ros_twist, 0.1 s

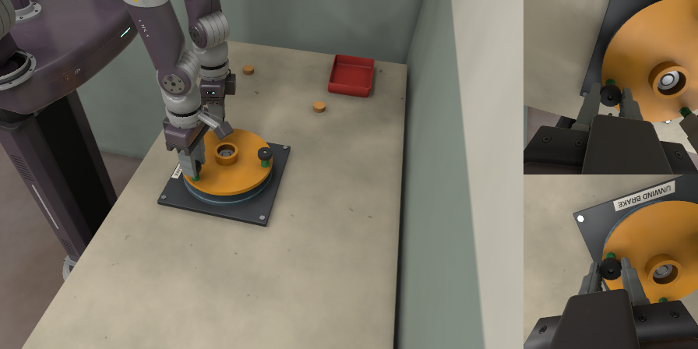R 398 -113 103, 0 0 -100, 0 100 0, 31. L 381 42 103, 0 0 -100, 31 -95 0, 30. Base. Camera 757 -650 737, -25 64 -73, 93 36 0

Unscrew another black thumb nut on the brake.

right_twist: {linear: {x: 0.000, y: 0.000, z: 0.000}, angular: {x: 0.00, y: 0.00, z: -1.02}}
right_gripper: {position: 0.001}
left_twist: {linear: {x: 0.000, y: 0.000, z: 0.000}, angular: {x: 0.01, y: -0.03, z: -1.03}}
left_gripper: {position: 0.001}
cmd_vel: {linear: {x: 0.000, y: 0.000}, angular: {z: 0.00}}
